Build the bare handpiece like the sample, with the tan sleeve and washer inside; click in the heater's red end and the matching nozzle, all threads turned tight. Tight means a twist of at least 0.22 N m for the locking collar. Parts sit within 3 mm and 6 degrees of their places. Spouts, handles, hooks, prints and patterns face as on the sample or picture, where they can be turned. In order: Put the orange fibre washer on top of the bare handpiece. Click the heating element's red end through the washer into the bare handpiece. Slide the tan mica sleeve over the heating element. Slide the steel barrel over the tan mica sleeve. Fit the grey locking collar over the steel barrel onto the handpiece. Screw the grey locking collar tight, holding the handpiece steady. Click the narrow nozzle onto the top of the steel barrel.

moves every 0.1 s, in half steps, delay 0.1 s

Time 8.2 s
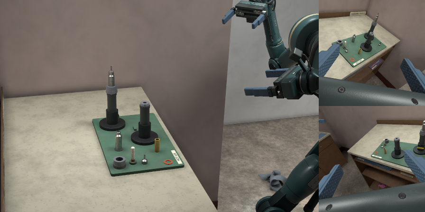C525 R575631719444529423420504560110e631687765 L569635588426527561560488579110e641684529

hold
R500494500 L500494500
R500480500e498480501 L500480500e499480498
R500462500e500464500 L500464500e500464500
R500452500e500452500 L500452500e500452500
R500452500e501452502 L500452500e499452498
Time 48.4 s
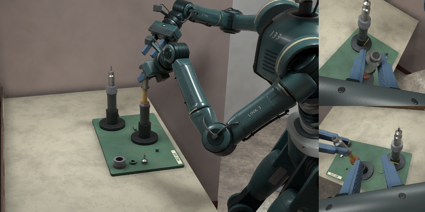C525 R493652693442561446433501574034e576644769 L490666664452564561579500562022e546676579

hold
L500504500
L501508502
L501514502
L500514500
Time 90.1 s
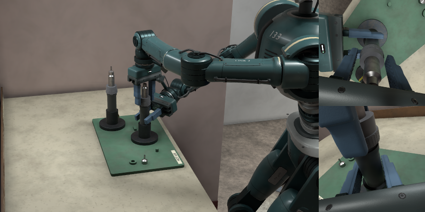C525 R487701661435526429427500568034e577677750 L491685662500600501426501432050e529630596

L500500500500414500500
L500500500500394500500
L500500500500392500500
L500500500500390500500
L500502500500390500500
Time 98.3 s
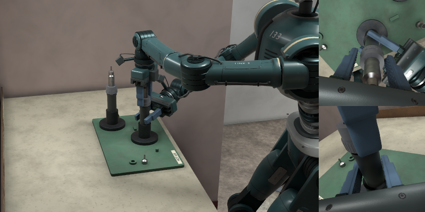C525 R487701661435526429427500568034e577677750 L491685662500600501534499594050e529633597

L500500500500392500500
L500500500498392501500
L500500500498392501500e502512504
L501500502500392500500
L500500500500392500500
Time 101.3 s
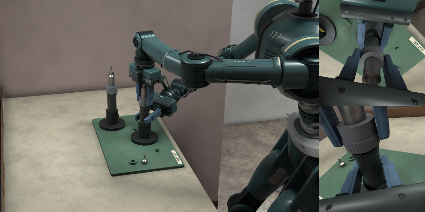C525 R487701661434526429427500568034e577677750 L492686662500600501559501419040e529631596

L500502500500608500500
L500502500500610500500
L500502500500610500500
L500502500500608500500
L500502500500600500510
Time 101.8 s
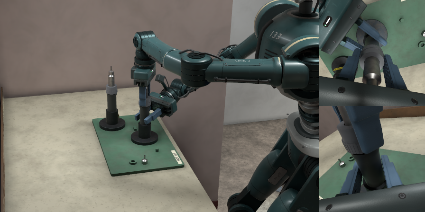C525 R487701661434526429427500568034e577677750 L492686662500600501466501406040e529630596

L500500500500566500500
hold
L500500500500504500500
hold
hold
hold
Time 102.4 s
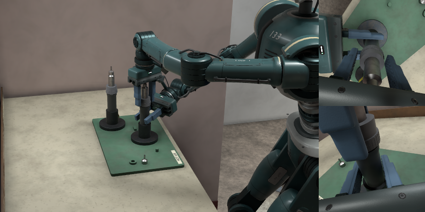C525 R487701661435526429427500568034e577677750 L492686662500600501426501432050e529630596

L498500501500456500500
L498500501500414500500
L500500500500394500500
L500500500500392500500e500508500
L500500500500390500500
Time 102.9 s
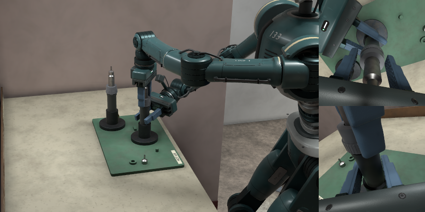C525 R487701661435526429427500568034e577677750 L492686662500600501476501403050e529630596

L500500500500390500500
L502498499500392500500
L502500499500392500500
L500500500500392500500
L500500500500392500500
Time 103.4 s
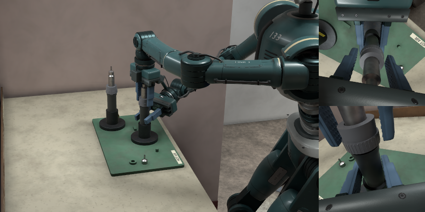C525 R487701661435526429427500568034e577677751 L492686662500600501567501426050e529631596

L500500500500390500500
L500500500500390500500
L498500501500392500500
L500500500500392500500e501510502
L500500500500392500500
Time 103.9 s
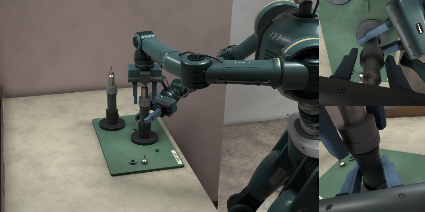C525 R487701661435526429427500568034e577677751 L491686662500600501599500515050e529632596

L500500500500392500500
L500502500500390500500
L500500500500390500500
L500500500500392500500
L500500500500392500500
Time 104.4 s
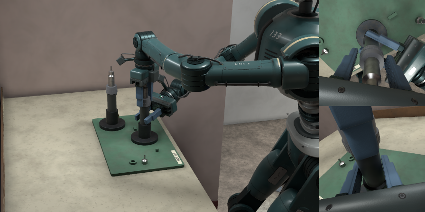C525 R487701661435526429427500568034e577677750 L492686662500600501543499590050e529633596

L500500500500392500500
L500498500499392498500
L500500500499392498500
L500500500498390501500
L500500500498390501500
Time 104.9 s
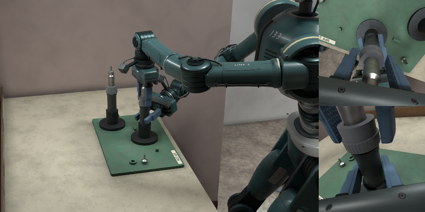C525 R487701661435526429427500568034e576677750 L491686662501600501449499586050e529634597

L500500500500392500500
L500500500500392500500
L500500500500398500500
L500500500500434500500
hold
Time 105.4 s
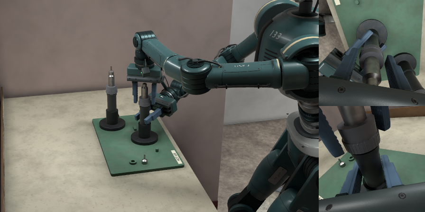C525 R487701661435526429427500568034e577676750 L491686662500600501401500510050e529636597

hold
hold
L500500500500500500481
hold
hold
hold
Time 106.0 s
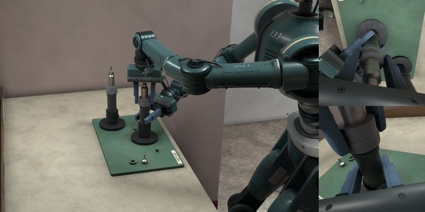C525 R487701661435526429427500568034e576676750 L492686662500600501400500506040e529636597

hold
hold
L500500500500524500500
L500500500500568500500
L500500500500602500500
L500500500500614500500
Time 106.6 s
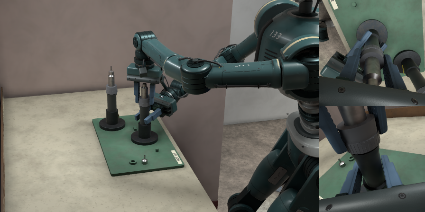C525 R487701661435526429427500568034e577677750 L492686662500600501407500536039e529635597

L500500500500616500500
L500500500500616500500
L500500500500614500500
L500500500500614500500
L500500500500598500500
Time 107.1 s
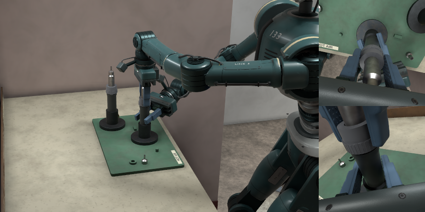C525 R487701661435526429427501568034e577677750 L492686662500600501483499599039e529634597

L500500500500570500500
L500500500500548500500
L500500500500540500500
L500500500500538500500
L500500500500538500500
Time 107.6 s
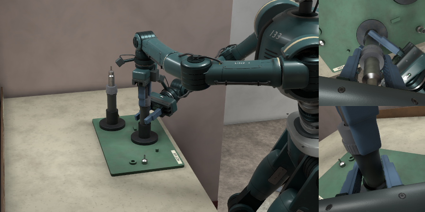C525 R487701661434526429427501568034e577677750 L492686662500600501538499593039e529633597

L500500500500538500500
L500500500500538500500
L500500500500538500500
L500500500500536500500
L500500500500536500500e500504500
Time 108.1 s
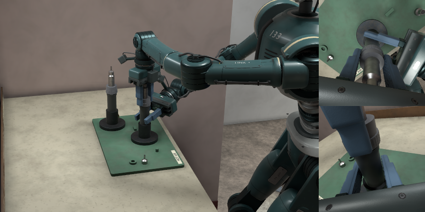C525 R487701661434526429427501568034e577677750 L492686662500600501567499574039e529632596

L500500500500538500500
L500500500500554500500
L500500500500584500500
L500500500500590500500
L500500500500568500500
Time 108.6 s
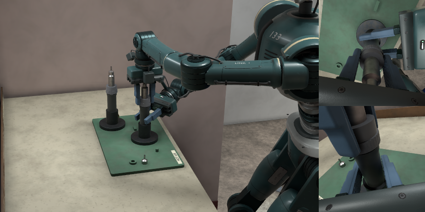C525 R487701661434526429427500568034e577677750 L492686662500600501596500529039e529632596

L500500500500546500500
L500500500500540500500
L500500500500538500500
L500500500500538500500
L500500500500554500500
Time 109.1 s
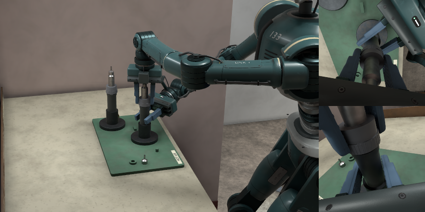C525 R487701661434526429427500568034e577677750 L492686662500600501599500487039e529632596

L500500500500584500500
L500500500500588500500
L500500500500568500500
L500500500500548500500
L500500500500540500500
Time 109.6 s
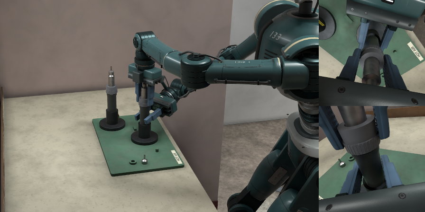C525 R487701661434526429427500568034e577677750 L492686662500600501573501432039e529631596

L500500500500538500500
L500500500500536500500
L500500500500536500500
L500500500500534500500
L500500500500526500500
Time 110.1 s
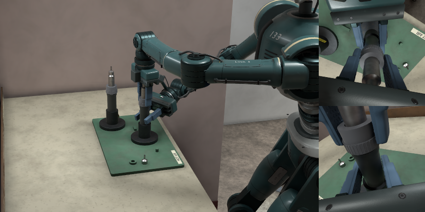C525 R487701661434526429427500568034e577677750 L492686662500600501547501412039e529631596

L500500500500518500500
L500500500500512500500
L500500500500510500500
L500500500500510500500
L500500500500510500500
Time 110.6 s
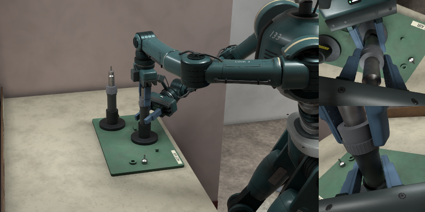C525 R487701661434526429427500568034e577677750 L492686662500600501533501406039e529631596

L500500500500516500500
L500500500500524500500
L500500500500524500500
L500500500500518500500
L500500500500500500500
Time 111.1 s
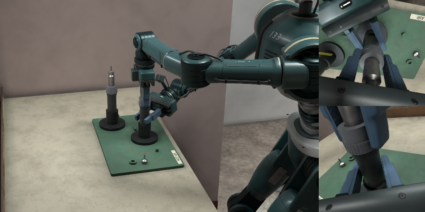C525 R487701661434526429427500568034e577677750 L492686662500600501518501402039e529631596

hold
hold
hold
hold
L500500500500508500500
L500500500500518500500
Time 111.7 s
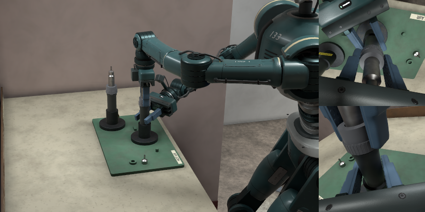C525 R487701661435526429427500568034e576677751 L492686662500600501518501402039e529631596

L500500500500524500500
L500500500500524500500
L500500500500524500500
L500500500500524500500
L500500500500516500500
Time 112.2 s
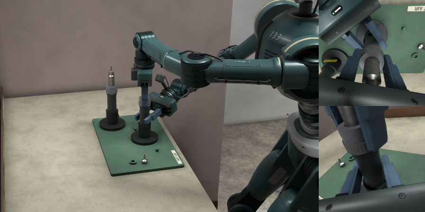C525 R487701661434526429427500568034e577678750 L492686662500600501499501400039e529631596

L500500500500508500500
hold
hold
L500500500500504500519
hold
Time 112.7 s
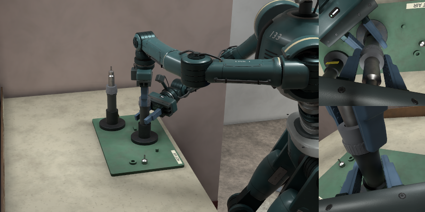C525 R487701661434526430427500569034e577678750 L492686662500600501495501400041e529631596

hold
hold
R500500500500500500528 L500500500500478500500
L500500500500436500500
L500500500500406500500
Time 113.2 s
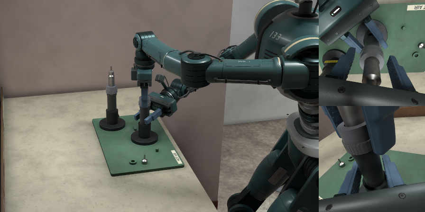C525 R487701661434526430427500568042e577678750 L492686662500600501505501400058e529631596

L500500500500396500500
L500500500500396500500
L500500500500396500500
L500492500500408500500
L500478500500432500500
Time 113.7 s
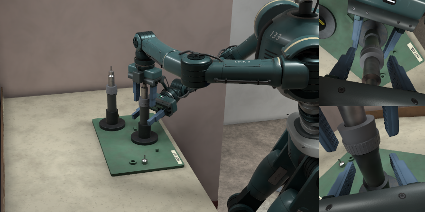C525 R487701661434526429427500568062e577678750 L492686662500600501583501444058e529631596

L500460500500452500500
L500450500500460500500
L500444500500460500500
L500446500500460500500
L500458500500470500500
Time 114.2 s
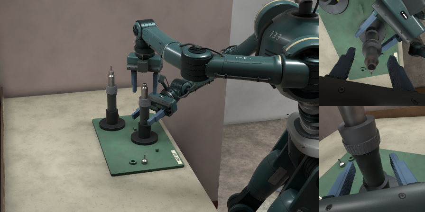C525 R487701661434526429427500568062e577678750 L492674662500600501599500484058e529626596

L500480500500486500500
hold
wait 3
L500502500
hold
L499502498
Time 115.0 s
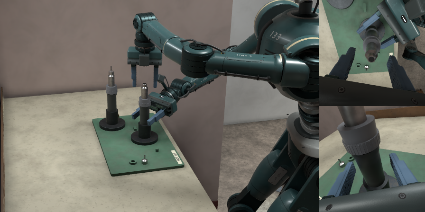C525 R487701661434526429427500568062e577678750 L492671662500600501600500494058e529623596

hold
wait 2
R514500516 L503476492505492502478
R529498533502500499500 L504450480513486505500
R542486547508502494500 L505426464519480508500
R544472552512502488500 L506418453522478509500
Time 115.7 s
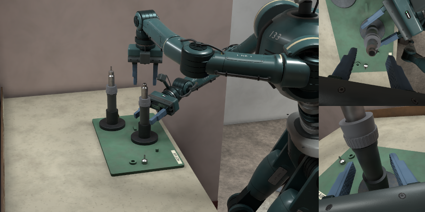C525 R490701664434527430427500568062e580676753 L492666660498600505600502499048e528622591

R535452556516504483500 L509430440524478509500
R521436559518504483500 L510452433521478508500
R501426559520506482500 L511486429520480506500
R484422560520506482500e477424535 L509516430520480506500
R474424561518504483500e472432524 L507548430521478508500
